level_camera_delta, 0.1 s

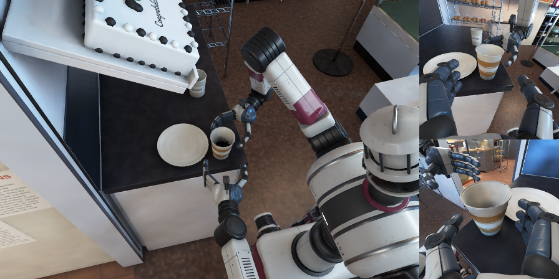R 94 877 609, -60 30 -75, -78 0 63, 100, tips 0 -59 145, 23 59 147, 0 58 147, -23 59 147. L 77 842 455, -2 22 97, 100 -2 3, 107, tips 0 63 145, 23 -62 147, 0 -62 147, -23 -61 147. Camera 952, 3 83 56, 100 -3 0

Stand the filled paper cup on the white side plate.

R485507482500500500494t500502500i500496500m500496500r500496500 L500500500500500500501t500500500i500499500m500500500r500500500
